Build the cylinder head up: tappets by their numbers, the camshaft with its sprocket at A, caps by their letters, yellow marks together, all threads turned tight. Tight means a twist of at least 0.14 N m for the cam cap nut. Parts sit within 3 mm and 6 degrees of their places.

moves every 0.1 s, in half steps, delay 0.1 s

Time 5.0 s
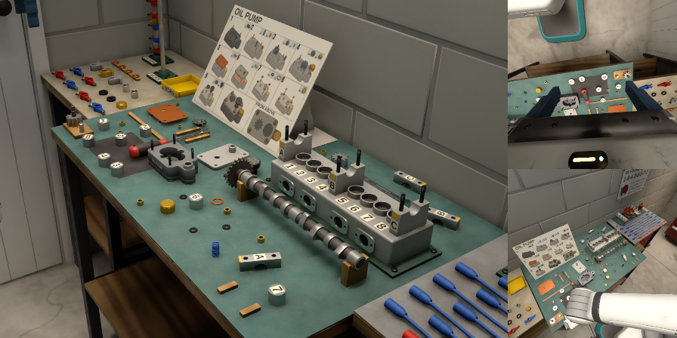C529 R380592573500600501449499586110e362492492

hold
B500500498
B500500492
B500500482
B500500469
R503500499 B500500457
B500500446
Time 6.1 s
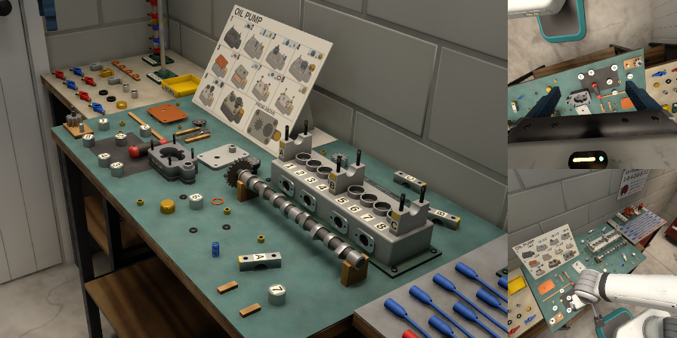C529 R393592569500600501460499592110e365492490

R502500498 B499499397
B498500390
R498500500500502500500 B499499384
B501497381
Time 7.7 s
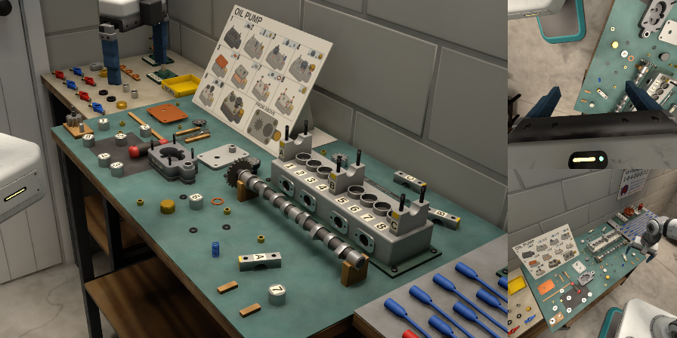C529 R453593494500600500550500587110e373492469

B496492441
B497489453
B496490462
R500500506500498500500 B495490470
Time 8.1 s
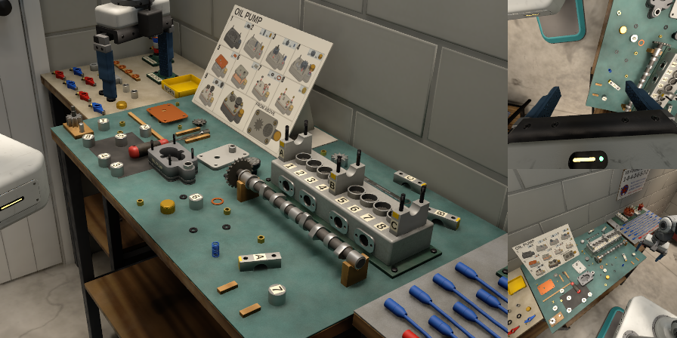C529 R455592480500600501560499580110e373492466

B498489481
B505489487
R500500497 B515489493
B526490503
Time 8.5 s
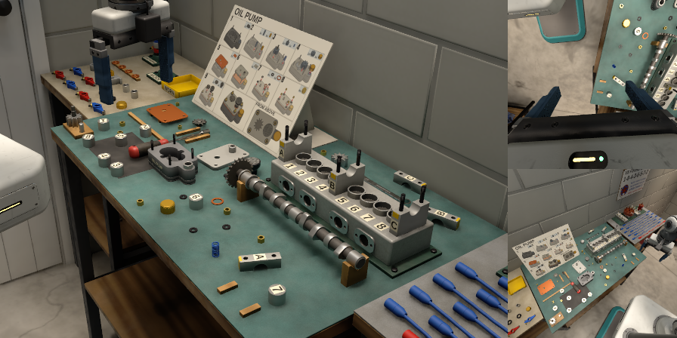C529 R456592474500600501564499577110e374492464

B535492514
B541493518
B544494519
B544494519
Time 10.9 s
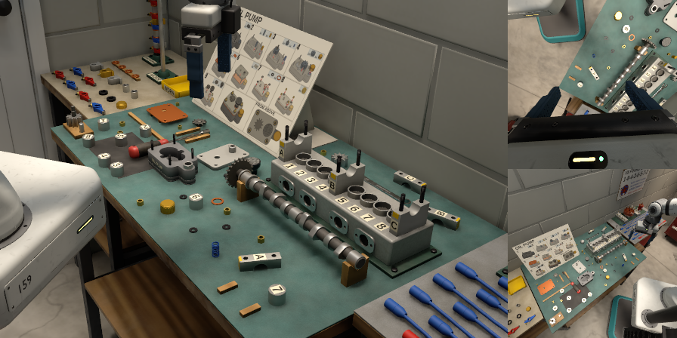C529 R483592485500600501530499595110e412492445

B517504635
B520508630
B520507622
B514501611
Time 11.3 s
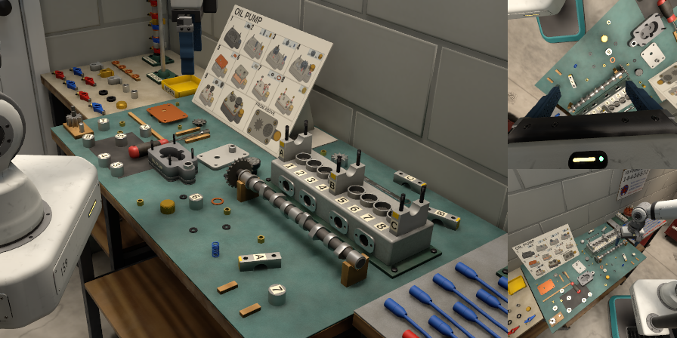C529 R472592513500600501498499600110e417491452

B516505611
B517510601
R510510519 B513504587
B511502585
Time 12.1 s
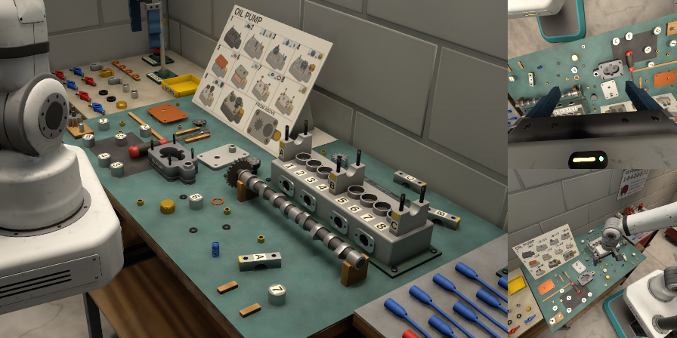C529 R445594546499600500455500589110e421492464

B507507544
R504508515498502499500 B504505535
B502504528
B501506518
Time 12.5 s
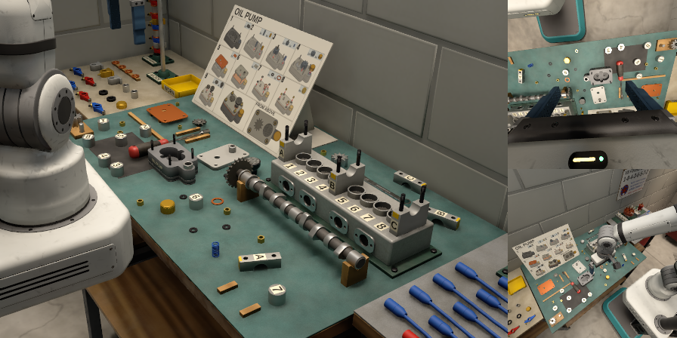C529 R436593550500600500445500584110e421492467

hold
R503502504
hold
hold
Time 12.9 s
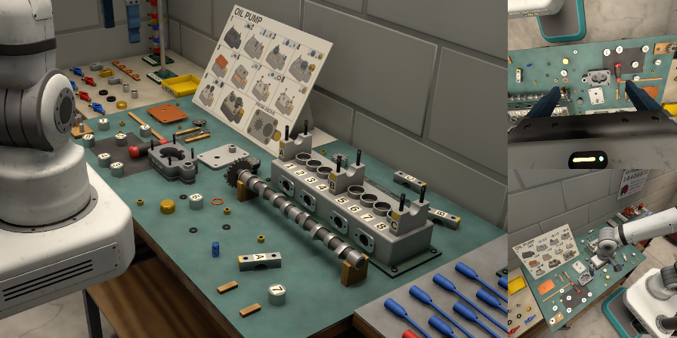C529 R434593551500600500443500582110e421492467

hold
hold
hold
hold
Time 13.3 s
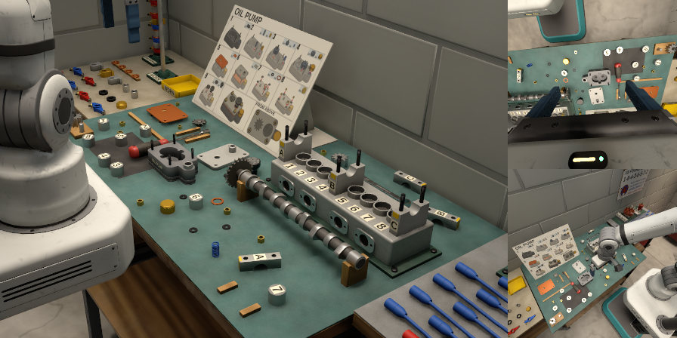C529 R434592550500600501443499582110e421492467

R500500500
hold
B500500500
R500506500e500506500
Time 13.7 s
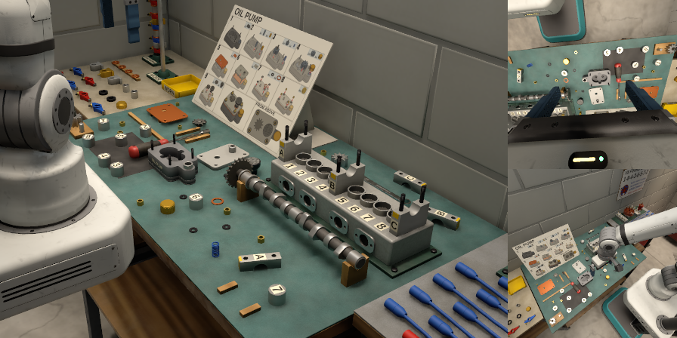C529 R434592550500600501443499582110e421492467

R500520500e500520500
R500536500e500536500
R500548500e501544503
R500554500e502546505
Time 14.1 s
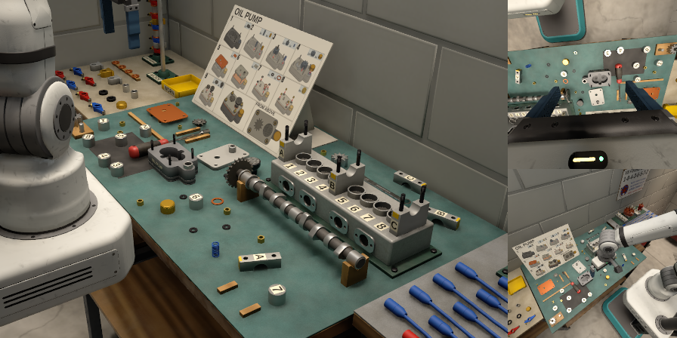C529 R434597550500600501443499582110e421495467

R500552500e500544504
R500544500e500544500
R500540500e500544500
R500542500e500544500
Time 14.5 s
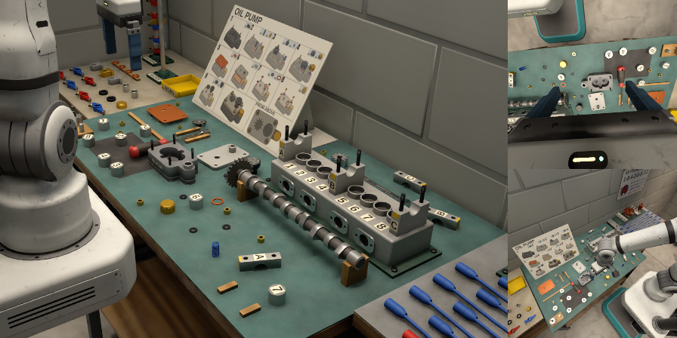C529 R434607550500600501443499582110e421505468

R500544500e500544500
R500538500e499544497
R500526500e499540493
hold
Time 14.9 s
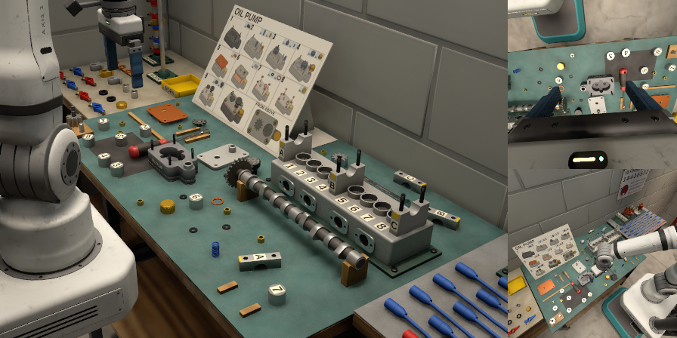C529 R434616550500600501443499582110e421514468

R500502500
hold
hold
hold
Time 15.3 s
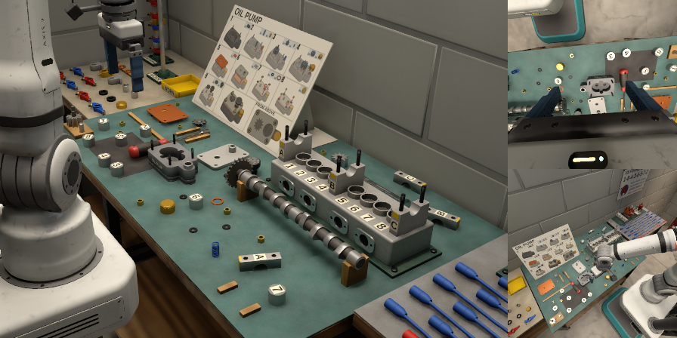C529 R434617550500600501443499582110e421516467

R495508511500502500460
R488516528500504500460
R477532553500508500460
R469542574500510500460
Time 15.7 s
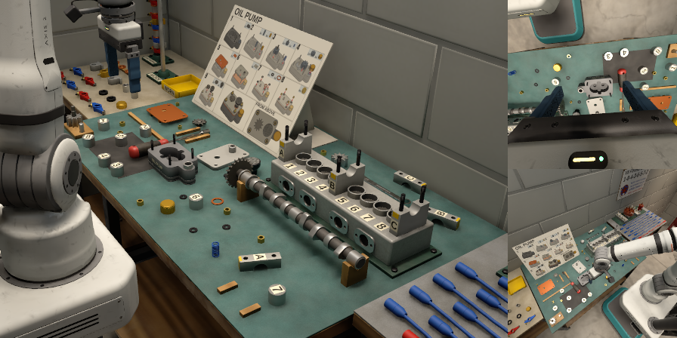C529 R432619553500600501445499583096e421517470

R461552588500512500460
R459556598500514500461
R458558600500516500500
R458558600502516501500
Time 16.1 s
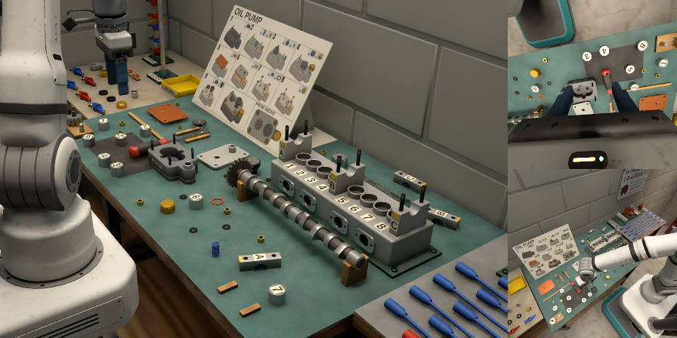C529 R424630572500600500453500588060e421522490

R458558600502514501500
R457558601502514501500
R457560601501514498500
R457558601501514498500
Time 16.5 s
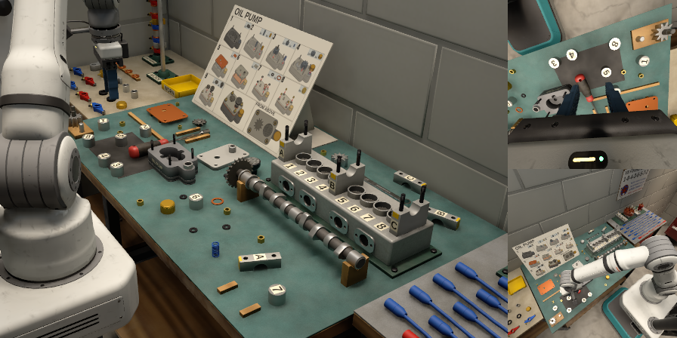C529 R415643592500600499463500593044e418533511

R456558599502514501500
R459558598502516501500
R462558591502514501500
R466558579502512501500
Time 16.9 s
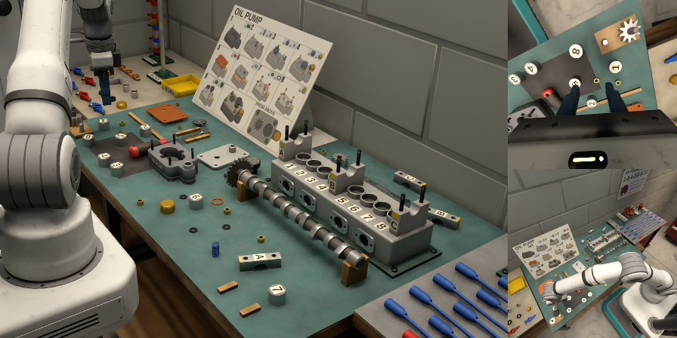C529 R406655612500600499473501596044e413550529

R479550550
R494538521
R500518504
hold
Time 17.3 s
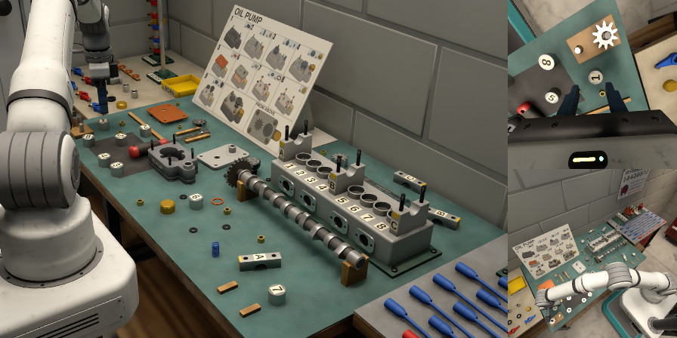C529 R402664621500600500477500597044e411563539

hold
hold
R496512503
R493526505
R490538506
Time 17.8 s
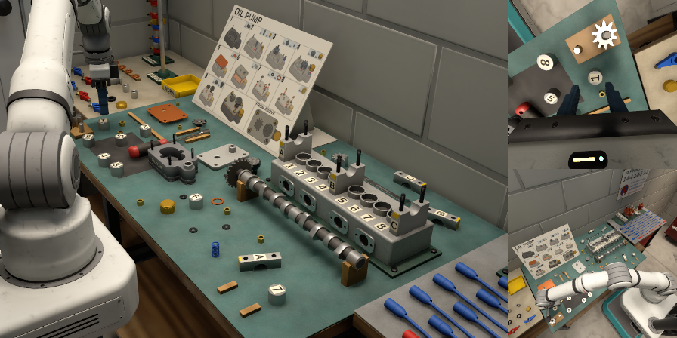C529 R402665621500600500477500597044e411564539

R491540504
R495536502
R497528501500502500477
R500514500
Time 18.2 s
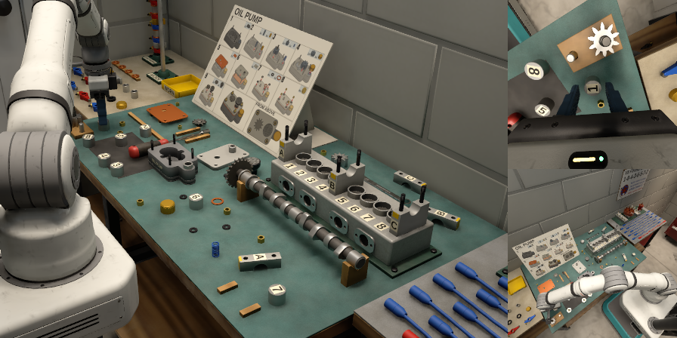C529 R400673622500600500477500597044e410569542

hold
hold
hold
hold
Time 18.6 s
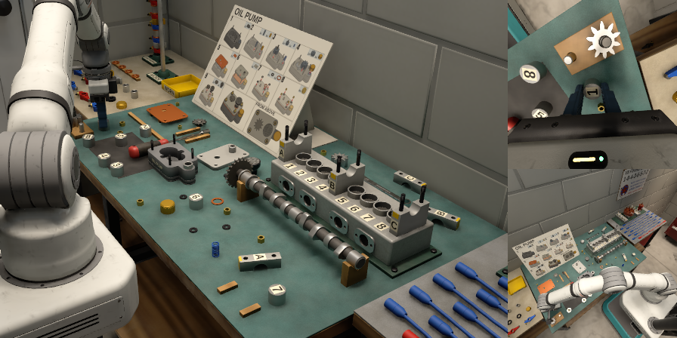C529 R400675622500600500477500597030e409570542

R500496500
R500484500
R501466498
R506440496
R514418491500502500500
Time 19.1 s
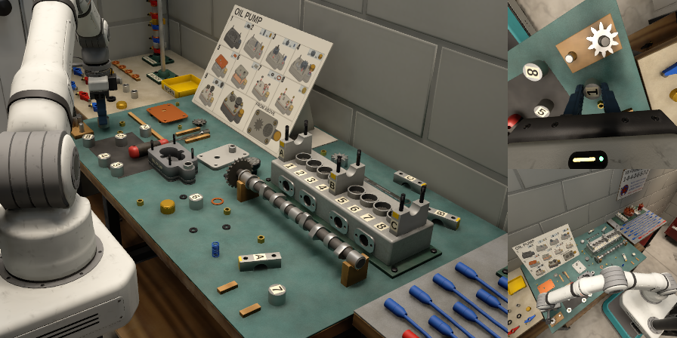C529 R400672622500600500477500597029e410568541

R529408483500508500500
R545412474500514500500
R567426462498518499500
R584442451498522499500
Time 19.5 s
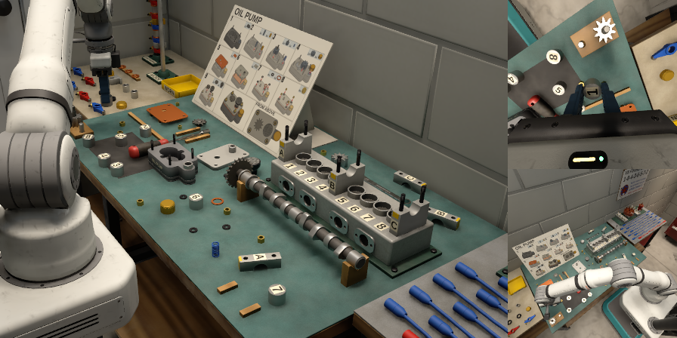C529 R406655619500600500482500598029e413557535

R597458442500526500500
R605470439500528500500
R608476439498528499500
R608478439498530499500
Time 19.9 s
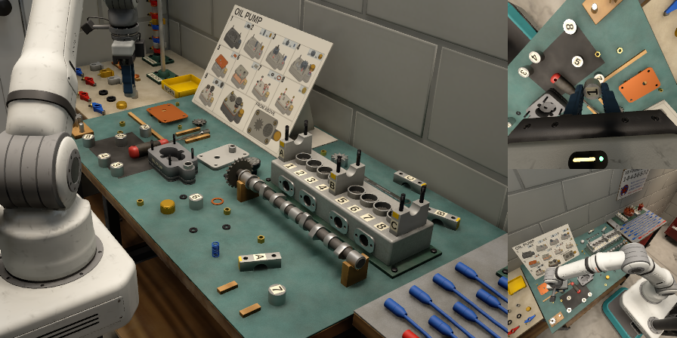C529 R425645608500600500500500600029e422545525

R607478436501530498500
R607478436501528498500
R607478436498528499500
R608478439498530499500
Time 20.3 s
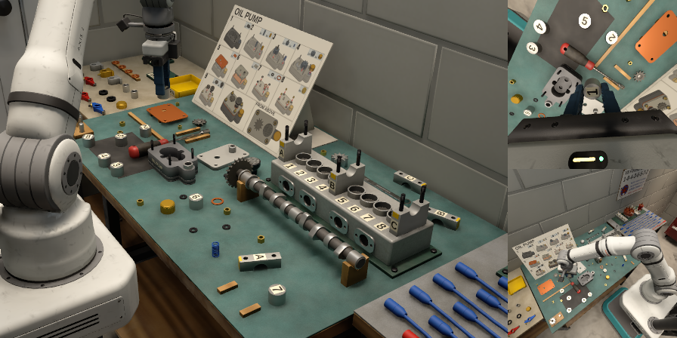C529 R448641595500600501521499598029e432537515

R608478439500530500500
R606478438500528500500
R607478436498528499500
R609478437498530499500
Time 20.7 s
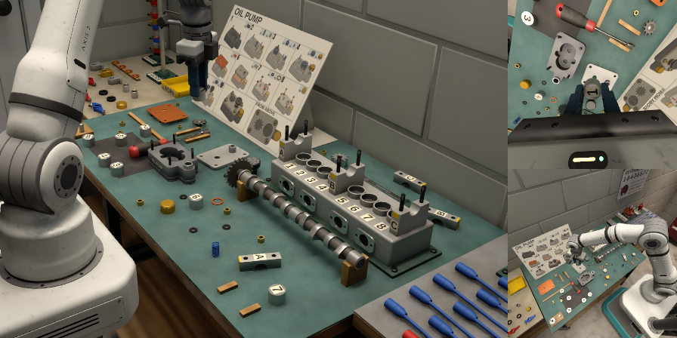C529 R470636583500600501541500591029e440533506

R608478439500530500500
R608478439501528498500
R606478438499528497500
R606478438498530499500
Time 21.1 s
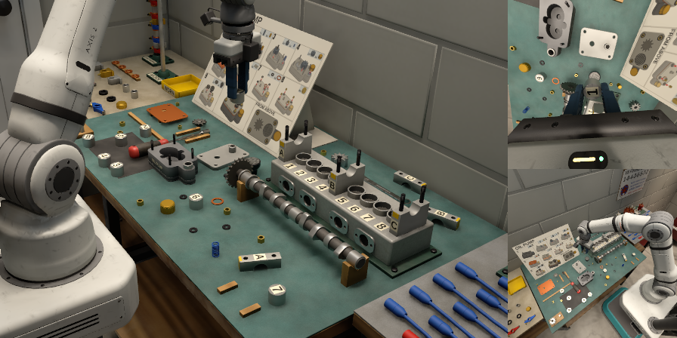C529 R493632570500600501559500581029e448532499

R608480439500530500500
R605488439500528500500
R593510446498524499500
R577536454498520499500
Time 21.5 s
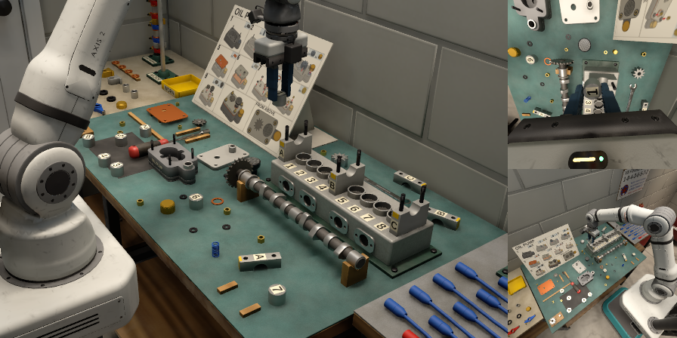C529 R515628557499600501575500566029e457533494

R551560470499514497500
R529570483501508498500
R510562494
R504546497
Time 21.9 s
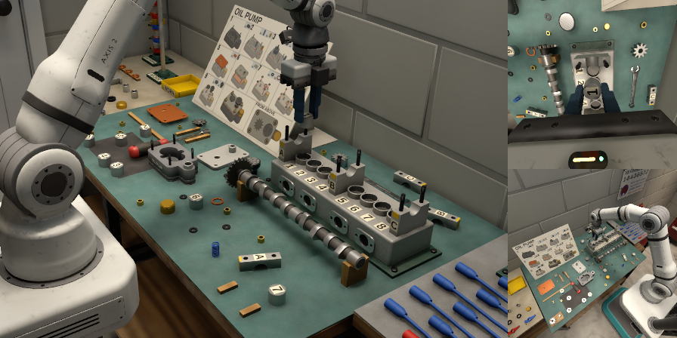C529 R527639550500600500582500558029e466537495

R500522500
R500506500
hold
hold
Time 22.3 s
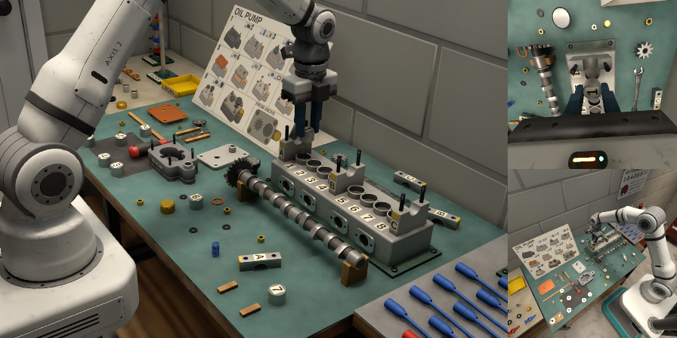C529 R528645550500600500582500558029e468539497

R497510501
R496522503
R495534504
R495538504
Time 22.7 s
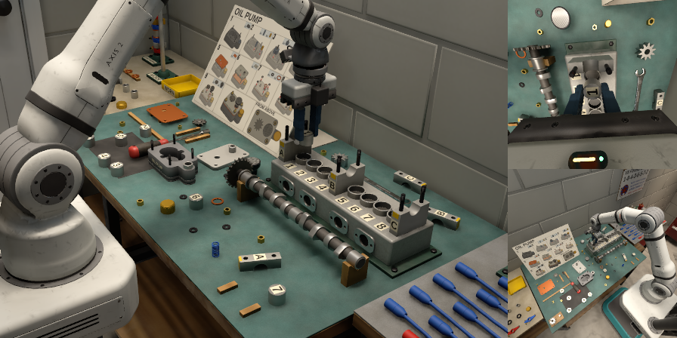C529 R528648551500600500582500558029e468540497

R495536504
R496530503
R497524501
R500518500
